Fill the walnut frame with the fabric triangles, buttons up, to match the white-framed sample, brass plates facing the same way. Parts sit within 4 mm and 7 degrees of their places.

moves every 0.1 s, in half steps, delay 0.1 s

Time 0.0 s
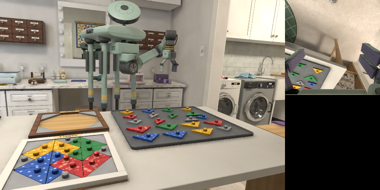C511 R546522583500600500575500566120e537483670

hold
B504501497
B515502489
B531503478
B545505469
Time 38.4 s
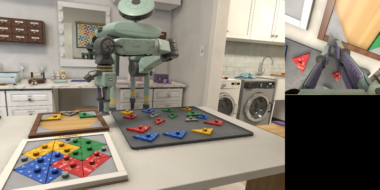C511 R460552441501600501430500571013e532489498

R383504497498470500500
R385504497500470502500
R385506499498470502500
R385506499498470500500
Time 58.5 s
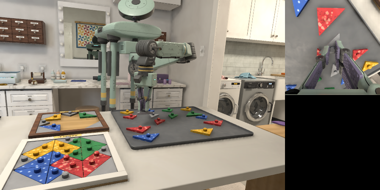C511 R501552449500600500411500545013e561491520

R396500464
R396500464498496502500
R396502464
R394504462498496500500
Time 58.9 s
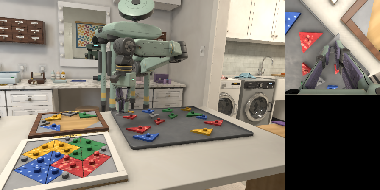C511 R479552442500600501409500542013e546491506

R396504464
R398504463498498500500
R396508462498498500500
R396510462498496500500
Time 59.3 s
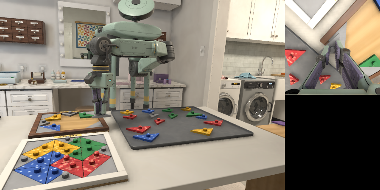C511 R458553434500600501409500540013e528492495

R402514465
R415516470498498502500
R435520476498498502500
R454522482
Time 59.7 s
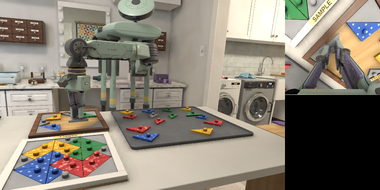C511 R438556427500600500408500539013e507496488

R477516490500498500500
hold
hold
hold
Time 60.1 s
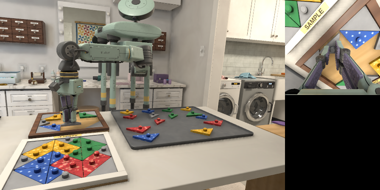C511 R434559425500600500407500538013e500499487

R500514502500502500500
R500526502
R502528502500502500500
R502520500
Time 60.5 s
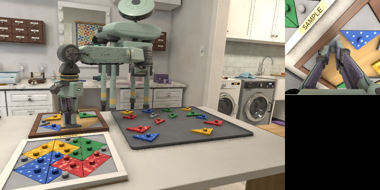C511 R434562425500600500408500538013e500500486

R502514498
R502512496
R500508498
R500504500
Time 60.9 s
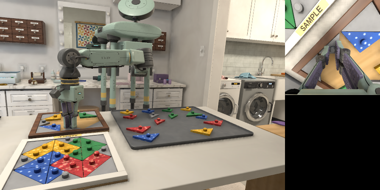C511 R434565425500600500408500539013e501502486

hold
hold
R500500500500500500513
hold
hold
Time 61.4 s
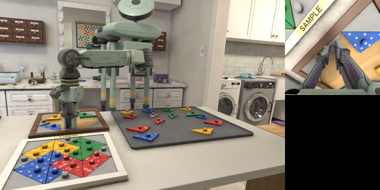C511 R434565425500600500408500539014e501502486

hold
hold
hold
R500494500
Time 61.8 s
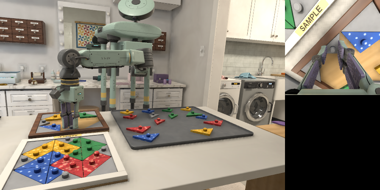C511 R434565425500600500408500539026e501502486

R500482500
R514470505
R540464514
R571468525
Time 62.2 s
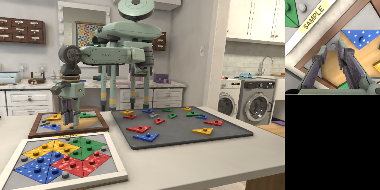C511 R436561426500600500408500539026e502500487

R592476536500498500500
R604482540
R608486542
R613488544502498500500
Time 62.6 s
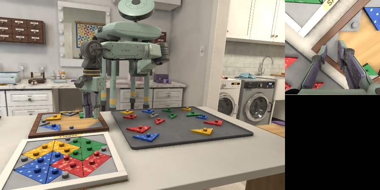C511 R455556433500600499408500538026e521495492

R611492544
R613494544502498500500
R613494544
R613496544502498500500
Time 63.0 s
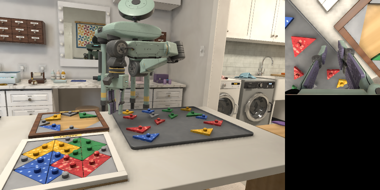C511 R481554443500600499407500537026e546491506

R611498544
R613498544
R610498542502498500500
R612498542
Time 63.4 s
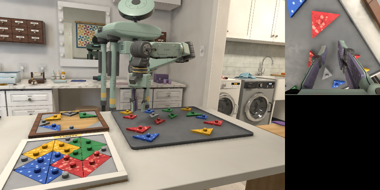C511 R501553451500600499407500536026e559490518

R610500542
R610502542
R608502542500498498500
R610502542
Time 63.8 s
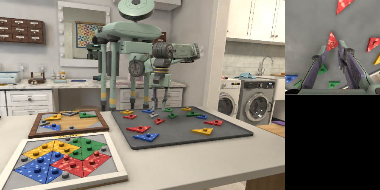C511 R527554461500600499406500535026e573491539

R610504542502498500500
R613506544502498500500
R611506544
R608506542500498500500e521518570
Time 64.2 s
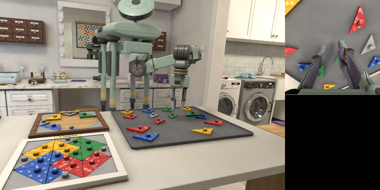C511 R547554469500600500406500534026e578492552

R608508540e518522567
R606512540
R598514539502498498500
R583518532
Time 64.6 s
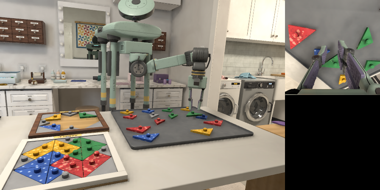C511 R569556478499600500406499533026e582496566

R562522522500498498500
R538520515
R515510507
hold
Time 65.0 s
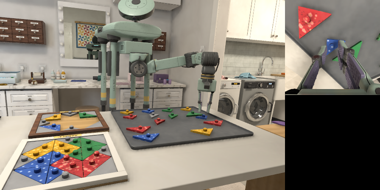C511 R581560482500600500405500532026e583499573

hold
R500516498
R500530498
R500528498
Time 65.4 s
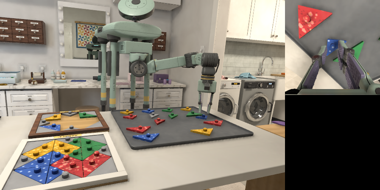C511 R581562482500600500405500532026e583499573

R500516500
hold
hold
hold
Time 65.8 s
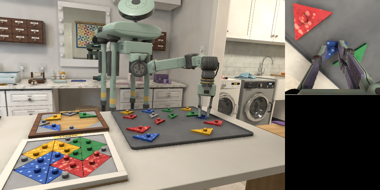C511 R581565482500600500405500532026e583501572

R500500500500500500474
hold
hold
hold
hold
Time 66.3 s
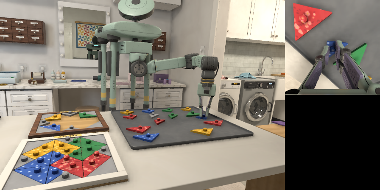C511 R581565482500600500405500532014e583501572

hold
hold
hold
R500492500
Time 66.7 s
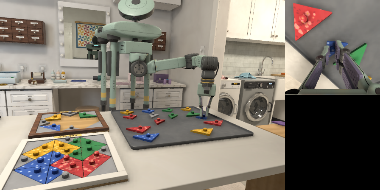C511 R581565482500600500405500532013e583501572

R500474500
R486462495500494500500
R463460487500482500500
R433468476500472500500
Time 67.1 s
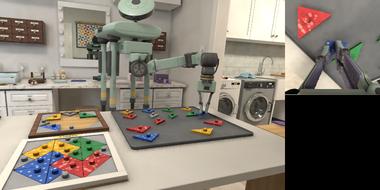C511 R579560481500600500404500529013e583499572

R411474468500470500500
R396480466500470502500
R392486464500470502500
R390490462500470502500
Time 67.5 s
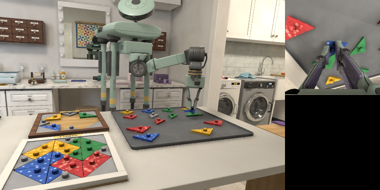C511 R560555475500600500400500508013e581494565

R392492464500470500500
R392492464500468500500
R394492464500470500500e473488428
R392494462500470502500e477514422
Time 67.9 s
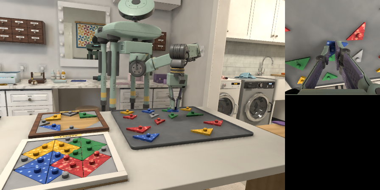C511 R538553467501600500401501486013e576488551

R392496462500470502500e472516420
R392498462500468500500e462500421
R394496466498470500500
R392496464498470500500
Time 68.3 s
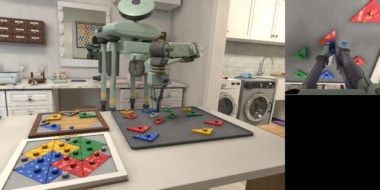C511 R515552459501600501406501465013e570489534

R394498464498470502500e450518420
R392500464500470500500e446526419
R392502464500470500500
R392500462500470500500
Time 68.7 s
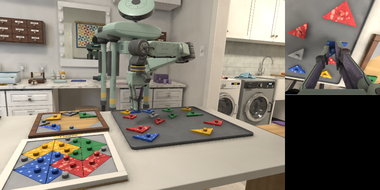C511 R493552452500600501416501445013e559491518

R394500464498470502500
R396502464498470500500
R392504464498470500500
R392504464498470500500
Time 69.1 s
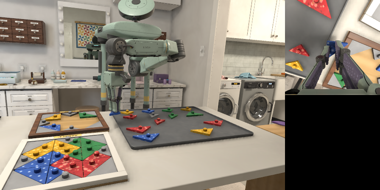C511 R468552443500600501432501427013e537489501

R390506462498468500500
R394506464498470500500
R394508464498470502500
R398510465498470502500
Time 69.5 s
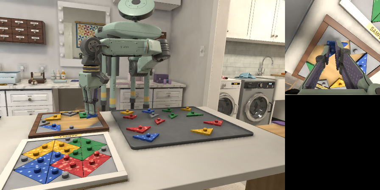C511 R448554436501600501447501415013e521490493

R404514467498470500500
R419518471498472500500
R442522479498474500500
R467520487498482500500
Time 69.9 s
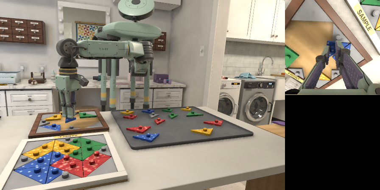C511 R429557430500600500466500406013e501494488

hold
hold
hold
hold
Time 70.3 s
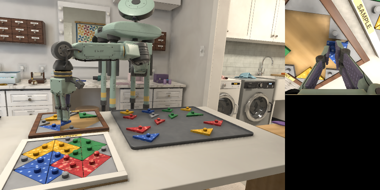C511 R427559429500600500472500404013e496496487

R500514500
R498526500500502500500
R498528500
R500520500500502500500
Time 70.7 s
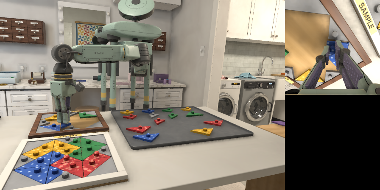C511 R427562429500600500471500404013e496497487

R502514496
R501512494
R499508494
hold
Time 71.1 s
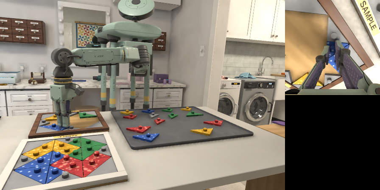C511 R427565428500600500470500404013e496499486

hold
hold
R500500500500500500513
hold
hold
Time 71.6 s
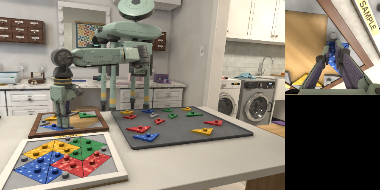C511 R427565428500600500470500404016e496499486

hold
hold
hold
R500494500
R500482500
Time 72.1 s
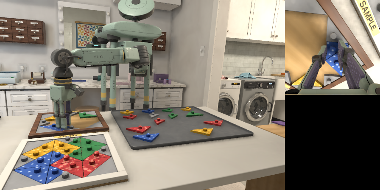C511 R427565428500600500470500404026e496499486

R514470503
R541466510
R572470515
R594476519
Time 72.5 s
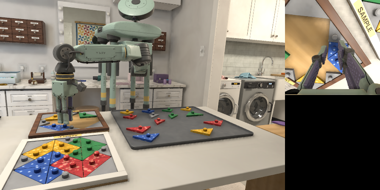C511 R430560429500600500470500404026e499496487

R611482522
R617486523
R613490524
R611492522e592492540
